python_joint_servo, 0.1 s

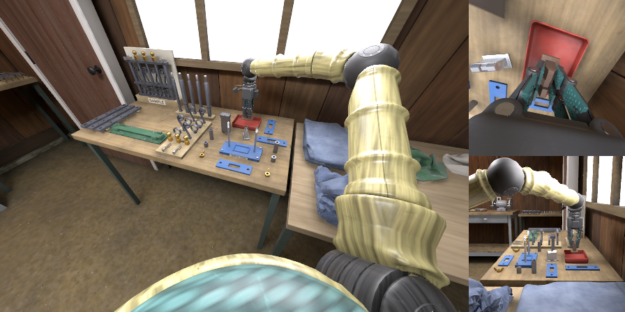R joints 122 41 46 73 -61 -78 -30, 888 -414 88, 0 0 -100, 76 -65 0, 19. Torso joints 459. Base. Head -21 42. Camera 128 -32 514, 69 -27 -67, -37 -93 0
arm.servo_j([2.129, 0.712, 0.802, 1.274, -1.058, -1.363, -0.516])
arm.gripper.move(0.019)
torso.move(0.459)
base.move(0.000, 0.000, 0.000)
head.move(-0.375, 0.739)

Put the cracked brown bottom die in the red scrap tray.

arm.servo_j([2.113, 0.718, 0.816, 1.278, -1.073, -1.359, -0.509])
arm.gripper.move(0.008)
